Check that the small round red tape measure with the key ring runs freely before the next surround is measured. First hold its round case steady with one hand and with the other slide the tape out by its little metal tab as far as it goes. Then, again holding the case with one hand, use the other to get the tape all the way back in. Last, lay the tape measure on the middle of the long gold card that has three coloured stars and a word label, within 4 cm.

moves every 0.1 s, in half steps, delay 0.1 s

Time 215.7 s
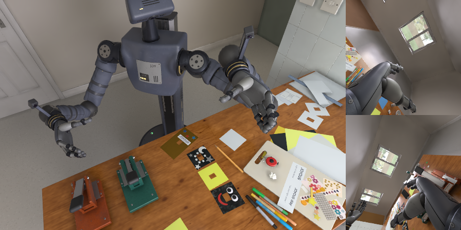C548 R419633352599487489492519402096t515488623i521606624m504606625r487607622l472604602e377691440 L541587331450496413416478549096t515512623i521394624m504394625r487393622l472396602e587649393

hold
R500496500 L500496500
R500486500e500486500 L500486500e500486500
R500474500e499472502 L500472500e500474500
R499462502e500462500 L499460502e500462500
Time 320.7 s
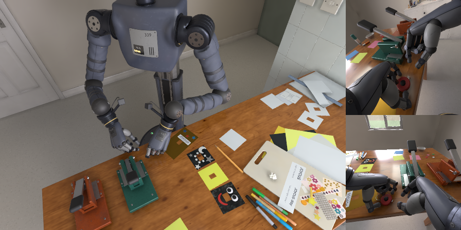C548 R454680371559581503505500400007t515531625i515562625m506544574r490540566l478539559e387668460 L469691372472595513538499593029t516483607i516423608m506456572r490458562l478460556e553671434

L500512500501500498500r500500502
L500512500l501500502
Lr500501501
L500500500500500500500
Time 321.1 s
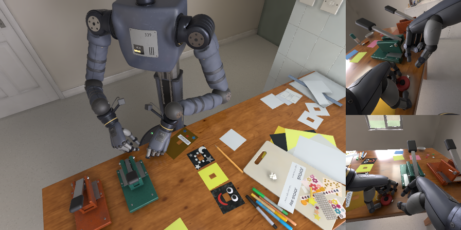C548 R454680371559581503505500400007t515531625i515562625m506544574r490540566l478539559e387668460 L469692372472595513538498593029t516483607i516423607m506456574r490458565l478460558e553671435

Lr500501501
hold
hold
Ll500501500
Li500499501
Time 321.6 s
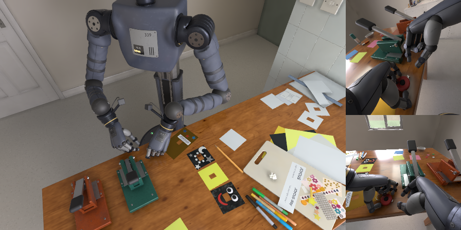C548 R454680371559581503505500400007t515531625i515562625m506544574r490540566l478539559e387668460 L469692372472595513538498593029t516483607i516423607m506456574r490460566l479461560e553671435

Lt500494499i500505500
hold
L502502501t501495500i501505500m500500501
Lt500502500i500501500
Lt500498499i501505498m500500499r500500499l500499499
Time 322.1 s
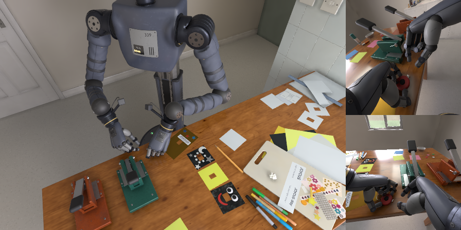C548 R454680371559581503505500400007t515531625i515562625m506544574r490540566l478539559e387668460 L469692372472595513538498593023t517479607i517427608m506456574r490460566l479461559e553671435

L500502500t500492498i501509497m500500497r500500497l501500497
Lt501488497i502511496l501499497
Lm500500497r500500497
Lt501487496i502512496m500500497r500500497l501500498
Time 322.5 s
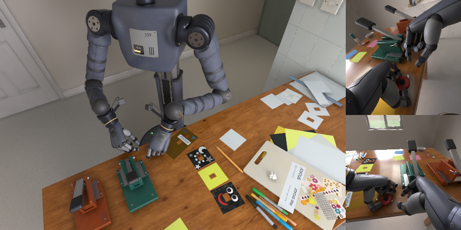C548 R454680371559581503505500400007t515531625i515562625m506544574r490540566l478539559e387668460 L469692372472595513538498593022t516479606i517428607m506456572r490460563l479461557e553671435

Lm500500497r500500497l500500498
Lm500500497r500500497l500500498
R504504500 Lm500500497r500500497l500500498
R510510502
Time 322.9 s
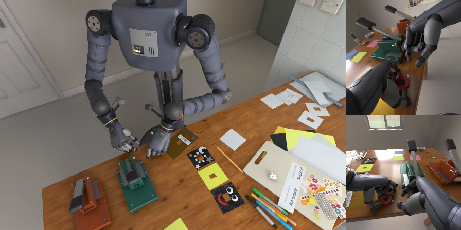C548 R454680371559581503505500400007t515531625i515562625m506544574r490540566l478539559e387668460 L469692372472595513538498593022t517478606i517428607m507456568r490460560l479460554e553671435

R518514504500502500500 Lm500500497r500499498l500499498
R522518504500504500500
R522520504
R521520503500504500500 Lm500499498r499499499l500499499
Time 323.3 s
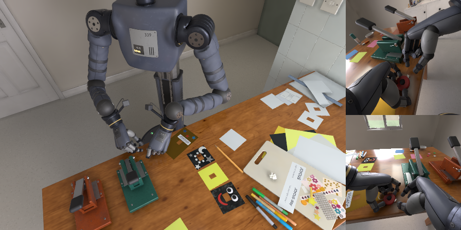C548 R458683372559581502503500400007t515531625i515562625m506544574r490540566l478539559e390669461 L469692372472595513538498593022t517478606i517428607m507456564r490459558l479459552e553671435

R519518502
R515516501500504500500
R511512501 Lr500499499
R508508502
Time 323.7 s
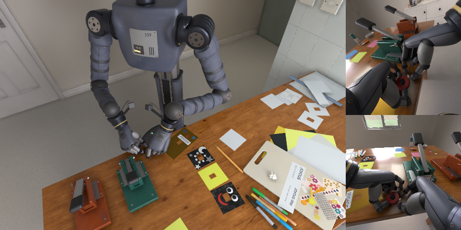C548 R461687372559581500501500400007t515531625i515562625m506544574r490540566l478539559e393671463 L469692372472595513538498593022t517478606i517428607m507455563r490458557l478459551e553671435

hold
R502502501
Rt500505500i500496500
Rt500506500i501495500
Rt500506500i501495500
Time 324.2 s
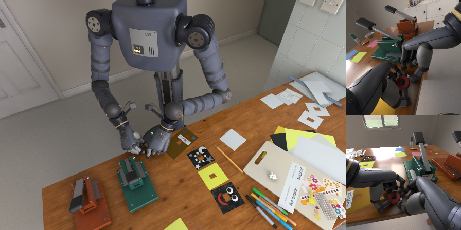C548 R462688372559581500501500400006t515532625i515562625m506544574r490540566l478539559e394671463 L469692372472595513538498593022t517478606i517428607m507455563r490458556l478459551e553671435

Rt500506500i501495500
Rt499507499i500494500
Ri500497499
Rt500507497i501494497m500500499
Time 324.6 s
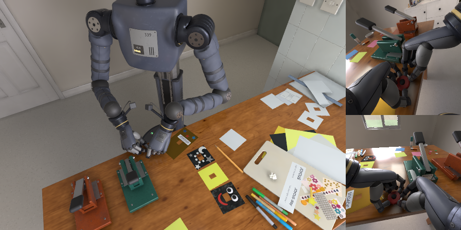C548 R462687372559581500501500400000t516536626i516558627m506544574r490540566l478539559e394671463 L469692372472595513538498593022t516478606i517428607m507455563r490458556l478459551e553671435

Rt501511496i502490496m500500497r500500497l501501498
Rt501514495i502487495
Rm500500497r500500497l501501497
Ri502488496m500500497r500500497
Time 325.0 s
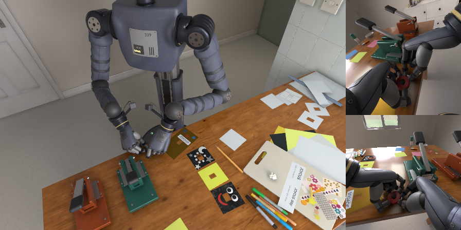C548 R462688372559581500501500400000t516538625i516557625m506544572r490540563l479540558e394671463 L469692372472595513538498593022t516478606i517428607m507455563r490458556l478459551e553671435

Rm500500497r500500497l500500498
Rm500500497r500500497l500500498
hold
R494502499m500500497r500501497l500501498
R487500498
R474500499t500512496m500500497r500501498l500501498
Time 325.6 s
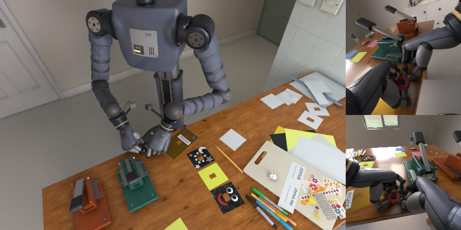C548 R462688372559581500501500400000t516538625i516557626m506544567r490540559l479540554e394671463 L469692372472595513538498593022t516478606i517428607m507455563r490458556l478459551e553671435

R461498499e480494510
R447498499m500501498r500501499l500501498
R437500501
R428500501
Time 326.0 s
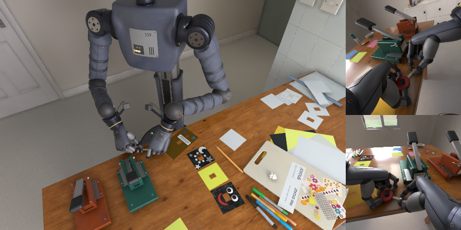C548 R454688372559581500501500400000t516538625i516557626m507544564r490541557l478542552e389670465 L469692372472595513538498593022t517478606i517428607m507455563r490458556l478459551e553671435

R425500500m500500499r499501499
R429500500e457482515
R436498499
R447500499
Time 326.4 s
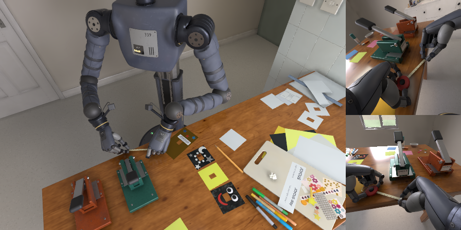C548 R439688372559581500500500400000t516538625i516557626m507545563r490542556l478542551e378666468 L469692372472595513538498592022t516478606i517428607m507455563r490458556l478459551e553671435

R458500500
R471500500
R482498500
R489500499
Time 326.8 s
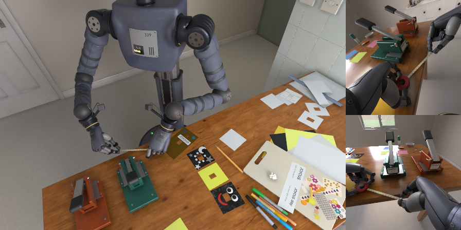C548 R429688372559581500501500400000t516538625i516557626m507545563r490542556l478542551e373663470 L469692372472595513538498592022t516478606i517428607m507455563r490458556l478459551e553671435

R494500499
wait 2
Rt501509497i502491497
Rt500503499i500497499
Rt500499500i500501500
Rt500498500i500502500 Lt502488497r500499499
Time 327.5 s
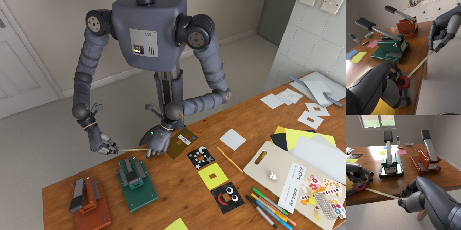C548 R428688372559581500501500400000t516538625i516557626m507545563r490542556l478542551e372662470 L469692372472595513538498592022t516478606i517428607m507455563r490458556l478459551e553671435

Rt500497500i500503500
Rt500497500i499503500
hold
hold
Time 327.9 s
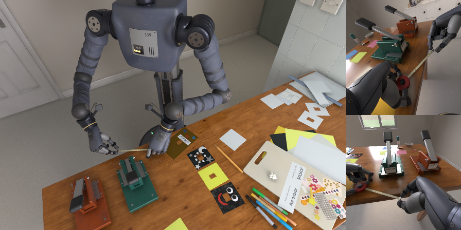C548 R428688372559581500500500400004t516534625i516561626m507545563r490542556l478542551e372662470 L469692372473595513538498592022t517478606i517428607m507455563r490457556l478459551e553671435

R502498501
R506486501
R515474501503500499500
R536468499506500496500t500499500m500500501
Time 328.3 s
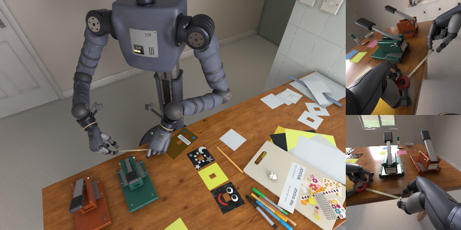C548 R428686372559581500501500400006t516533625i515562626m507545563r490542556l478542551e372662470 L469692372472595513538498592022t517478606i517428607m507455563r490457556l478459551e553671435

R555472500510500494500t499506500i501494500m500499512r500498510l501497509e529514472
R578478499512500493500i501493500e544520463
R593488500513500491500t500507499i501492499e552520461
R598498500513498491500t500506499i501493499e558520461
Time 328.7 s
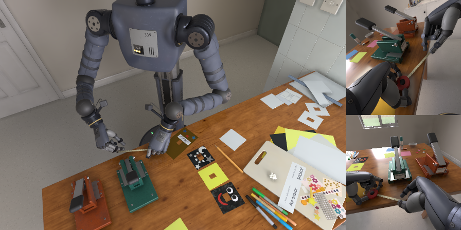C548 R440681372562578506501507400000t515537625i516558626m507543572r490540564l479539558e377664464 L469692372472595513538498593022t517479606i517428607m507455563r490457556l478459551e553671435

R593504500512498493500t501505498i501494498m500500499l500500499e558518466
R580510500512500494500t501508497i502491497m500500497r500500497l500500498e552514474
R566514501509500495500i501493498l501500497e544510483
R548516501t500504499i500496499m500500497r500500497e533508491
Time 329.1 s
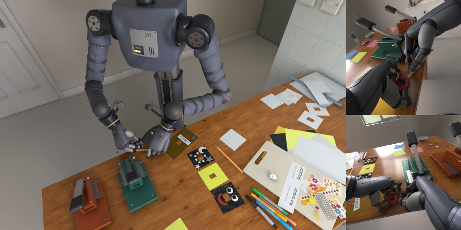C548 R460681372566574513502516401000t515541624i517552625m507544573r490540565l478539559e389668457 L469692372472595513538498593022t517479606i517428607m507455563r490457556l478459551e553671435

R533514500501500498500m500500497r500500497l501501498
R518512500m500500497l500501498
R507510499r500501498e493498497
R502510501e482492496
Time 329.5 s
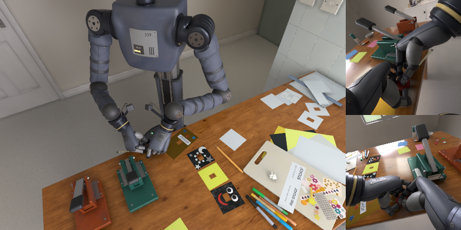C548 R468684372568572515502518402000t515541624i516552626m507544569r490540561l479540556e395669456 L469692372472595513538498593022t517479606i517428607m507455563r490457556l478459551e553671435

R497508501t500504499i500497499e482492496
R497506501e490496498
Ri501498499
hold
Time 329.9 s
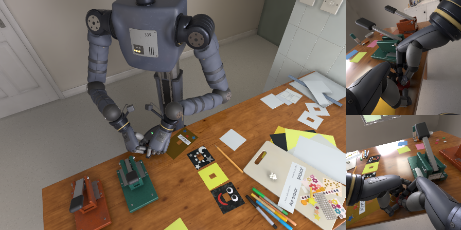C548 R468685372568572515503518402000t515541624i517552625m507544568r490541560l479540555e392668455 L469692372472595513538498593022t518479607i517428607m507455563r490457556l478459551e553671435

hold
R491494500
R480484499t500503498
R465476499
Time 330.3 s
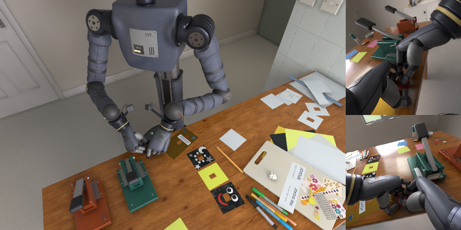C548 R467684372568572515502518402000t515541624i517553625m507544568r490541560l479540555e391668455 L469692372472595513538498593022t518479607i517428607m507455563r490457556l478459551e553671435

R453470500 L500498500
R440466500t500498500i499502500m500500501r500500501l500500501 L506488501
R431464500t500489501i498511501m500500504r500500502l500500502 L516476503
R429464500t500484501i498516501m500500505r500501503e455480510 L531472508500506500500t500487496i501512497
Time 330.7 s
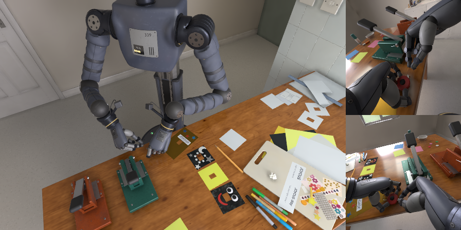C548 R456678372568572515502518402000t515540624i517554625m507544569r490541561l478540555e384665455 L470690372472595513538498593022t518479607i517428607m507455563r490457556l478459551e554671435

R433464501t500486500i499514500m500500502r500501503l500500502e463480509 L547474513500512500500
R445468500t500492500m500500502r500500502l500500502e466482506 L567482517500518500500
R456472499 L577490519500522500500
R469478501r500499501 L577500519502522501500
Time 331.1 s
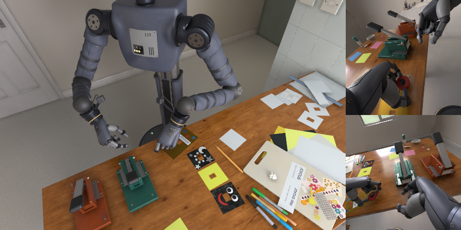C548 R442670372568572515502518402017t515524624i515569626m507544573r490542564l478540558e375661457 L482686375474595515547499588022t517478607i517428608m507455563r490457556l478459551e565665435

R478484500l501499501 L569508517502520501500
R487492500r500499501 L556516513500516500500
Rr500499501 L540522510500512500500
L522522504
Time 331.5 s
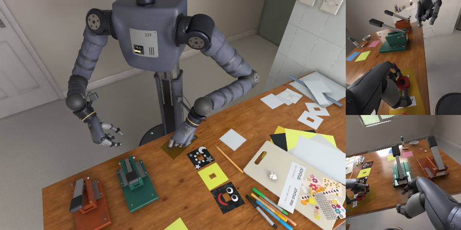C548 R438667372568572515502518402019t515524624i515570626m507544574r490540565l479539559e371658457 L496688379476595519559499581022t517478607i517428608m507455563r490457556l478459551e583652439

L510520502500502500500
L504514502
L502508501i502513495
L500504500
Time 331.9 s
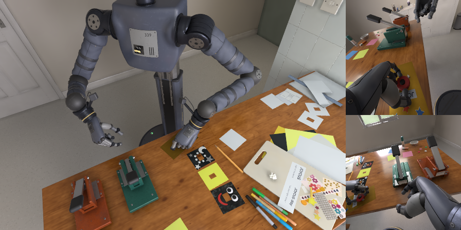C548 R438668372568572515502518402019t515524624i515570626m507544574r490540566l479539559e371658457 L498692379476595520560499580022t517478607i517428608m507455563r490457556l478459551e586649441

Rt500501500
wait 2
Lt500493498i501506498
Lt499500500i500501500
Lt500502500i500499500
Lt499503500i499497500
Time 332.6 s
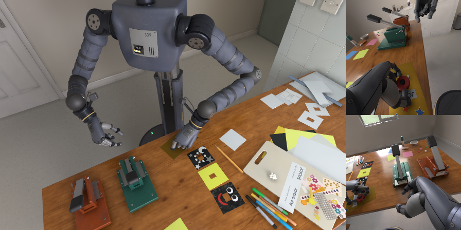C548 R438668372568572515502518402018t515524624i515570626m507544574r490540566l479539559e371658457 L498692379476595519560499580023t517479607i517428608m507455563r490457556l478459551e585649441

Lt498504500i499496500
Lt498505501i499494500m500501503r500501502l500501501
Lm500501507r500503503l500501504
Lt500504501i500496500m500502507r500501505l500501503
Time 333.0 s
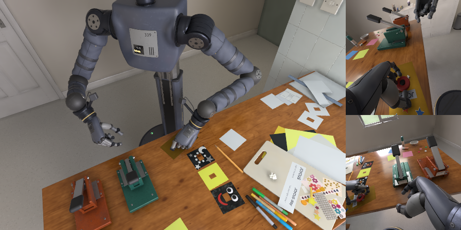C548 R438668372568572515502518402018t515525624i515570626m507544574r490540566l479539559e371658457 L498692379476595519560499580028t516482607i516423607m507456565r490458557l478459552e585649441

L502498501t500504500i500499500m500500506r500501503l501501505
L502490501t500504500i500501500m500500505r500501506l501501504
L500476500t500502500r500501505l501501504
L496460498t500499499r500500504l500500502
